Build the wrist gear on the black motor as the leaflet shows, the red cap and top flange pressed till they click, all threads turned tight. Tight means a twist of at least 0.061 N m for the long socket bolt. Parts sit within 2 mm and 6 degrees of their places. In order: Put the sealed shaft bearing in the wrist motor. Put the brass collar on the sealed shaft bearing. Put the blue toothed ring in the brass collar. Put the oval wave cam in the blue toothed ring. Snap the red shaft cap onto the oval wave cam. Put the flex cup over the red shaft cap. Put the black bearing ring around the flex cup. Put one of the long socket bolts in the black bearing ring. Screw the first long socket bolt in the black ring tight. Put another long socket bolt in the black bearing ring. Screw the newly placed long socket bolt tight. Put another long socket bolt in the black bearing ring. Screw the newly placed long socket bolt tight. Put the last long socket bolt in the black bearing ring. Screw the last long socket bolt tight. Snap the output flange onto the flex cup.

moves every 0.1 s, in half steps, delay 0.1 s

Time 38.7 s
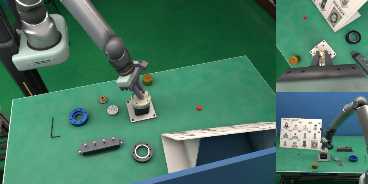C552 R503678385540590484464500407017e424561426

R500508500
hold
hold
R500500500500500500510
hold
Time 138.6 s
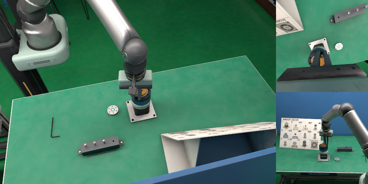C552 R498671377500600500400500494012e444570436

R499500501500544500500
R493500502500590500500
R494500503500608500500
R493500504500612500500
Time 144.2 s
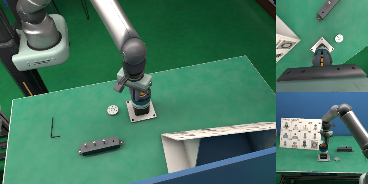C552 R497671377500600500417500555007e447570439

R495500506500604500500
R497498503500562500500
R499498501500514500510
R501500499500456500505
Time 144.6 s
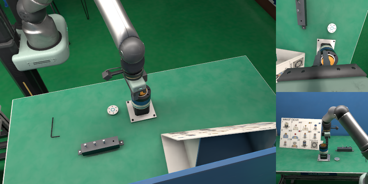C552 R496671378501600500462500593010e450571445

R504500496501408501500
R504500493500390500500e476494467
R504500496500390500500e475492468
R507498498500390500500
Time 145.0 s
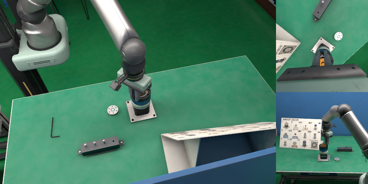C552 R497671377500600500413500549012e447570440

R508500500500396500500
R504500498500436500500
R501500499500488500488
R497500500500546500500
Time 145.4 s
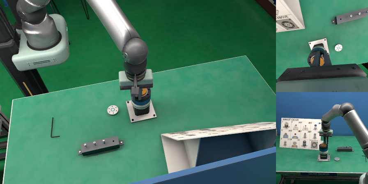C552 R498671377500600500400500491009e444569435

R494500503500590500500
R493500504500608500500
R493500504500612500500
R495500506500612500500
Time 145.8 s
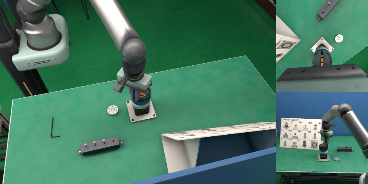C552 R497671377500600500417500555007e446570439

R496500507500602500500
R499500504500562500500
R500500503500514500510
R501500499500456500505
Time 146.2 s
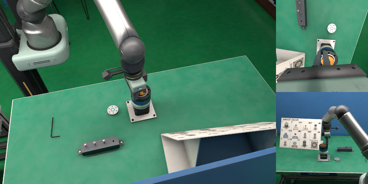C552 R496671378500600500462500593007e450571444

R503500494500408500500
R504500493500390500500
R507500496500388500500
R507500498500390500500
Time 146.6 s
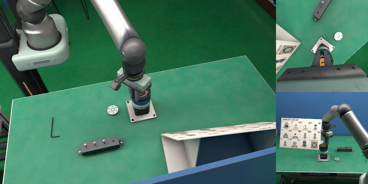C552 R497671377500600500408500539012e446570439

R506500497500398500500
R504500498500436500500
R500500500500486500488
R496500502500546500500
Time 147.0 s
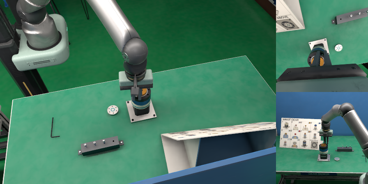C552 R498671377500600500400500492010e444570436

R494500500500592500500
R494500503500608500500
R493500504500610500500
R495500506500612500500
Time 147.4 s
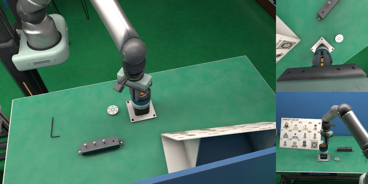C552 R497671377500600500417500555007e447570439

R495500506500604500500
R497498503500562500500
R499498501500512500510
R501498499500456500505
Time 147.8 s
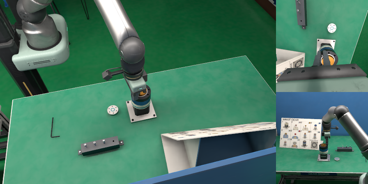C552 R496671378501600500462500593010e450571445

R504500496501410501500
R504500493500392500500
R504500496500388500500e475492468
R507500498500388500500
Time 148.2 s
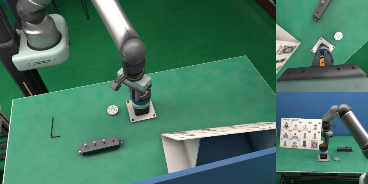C552 R497671377500600500413500549012e448570440

R508500497500398500500
R506500500500436500500
R500500500500486500488
R497500500500546500500
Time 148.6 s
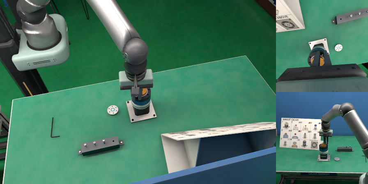C552 R498671377500600500400500491009e444570435

R493500502500592500500
R494500503500608500500
R493500504500610500500
R495500506500612500500
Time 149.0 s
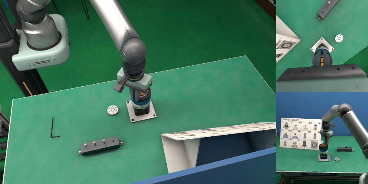C552 R497671377501600500417500555007e447570439

R495500506500604500500
R497500503499562501500
R499500501499520501500
R499500501500504500500
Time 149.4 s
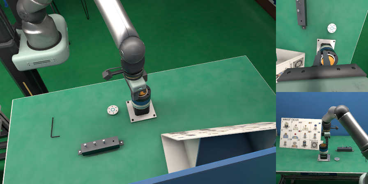C552 R496671378500600500463501593007e450571444

hold
R500500500500492500510
R501500499501450501505
R503500494501408501500
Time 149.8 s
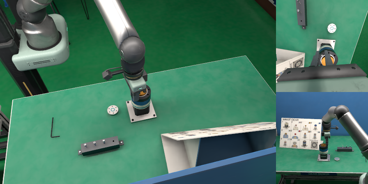C552 R496671378500600500456500590017e450571444

R504500493500392500500
R507498496501390499500
R507500498501390499500
R507500498500396500500
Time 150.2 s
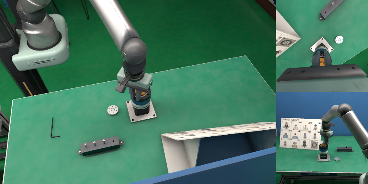C552 R497671377500600501404500529012e446570439

R506500500500436500500
R500500500500486500488
R496500502500546500500
R494500500500592500500
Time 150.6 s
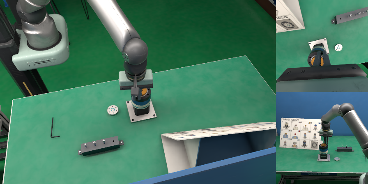C552 R498671377500600500400500497007e444570435

R494500503500608500500
R493500504500610500500
R495500506500612500500
R495500506499604501500
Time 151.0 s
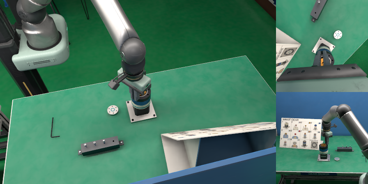C552 R497671377501600500430500572007e448570441

R497498503499564501500
R499498501500514500510
R501500499500456500505
R503500497500414500500e479492472
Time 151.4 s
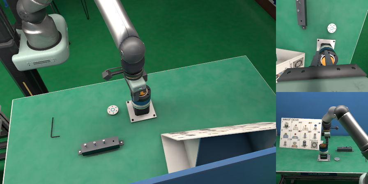C552 R496671378500600500450500586017e450571444

R504500496500398500500
R505498494500394500500
R507500498500394500500
R506500500500402500500
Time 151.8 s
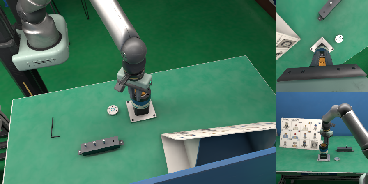C552 R498671377500600500403500523012e445569438

R503500500500442500500
R501500499500488500488
R499500501500540500500
R496500502500582500500
